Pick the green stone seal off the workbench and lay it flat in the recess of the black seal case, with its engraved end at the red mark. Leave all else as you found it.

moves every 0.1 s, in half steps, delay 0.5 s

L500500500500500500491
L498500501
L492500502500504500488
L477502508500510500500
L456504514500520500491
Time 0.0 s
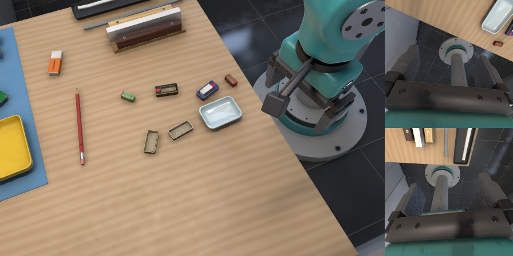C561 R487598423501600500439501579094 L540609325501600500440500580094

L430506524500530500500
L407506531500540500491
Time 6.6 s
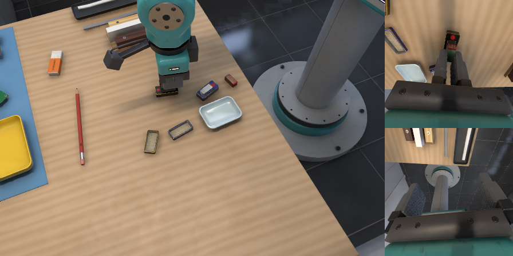C561 R487598423501600500439501579094 L488634354500600500481500598011

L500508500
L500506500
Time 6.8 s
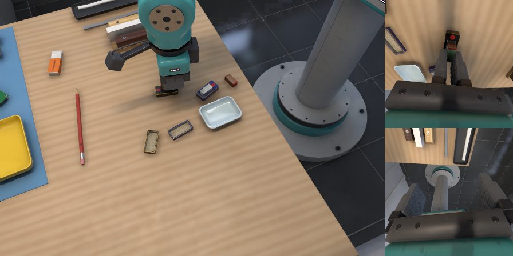C561 R487598423501600500439501579094 L489635354500600500482500598011

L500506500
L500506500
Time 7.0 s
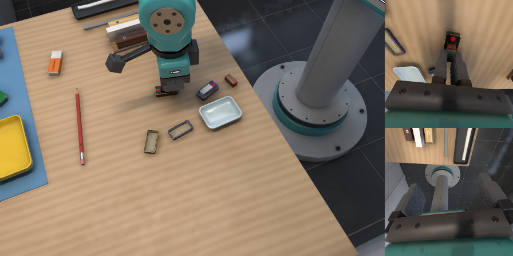C561 R487598423501600500439501579094 L489636354500600500482500598011

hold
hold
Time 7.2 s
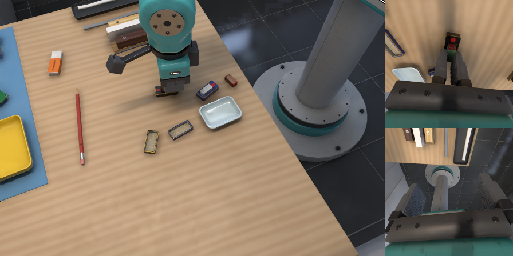C561 R487598423501600500439501579094 L489637354500600500482500598011

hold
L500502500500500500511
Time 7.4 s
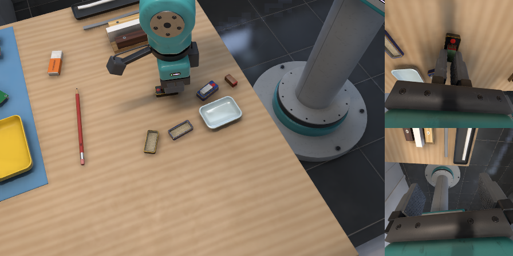C561 R487598423501600500439501579094 L489637354500600500482500598011

hold
hold
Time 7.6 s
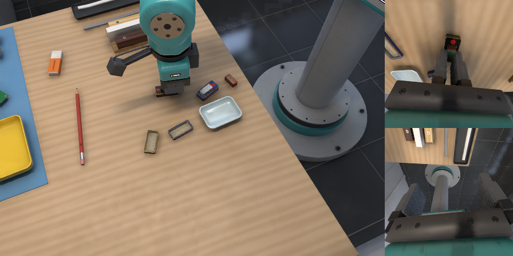C561 R487598423501600500439501579094 L489638354500600500482500598011

hold
L500498500
L500496500
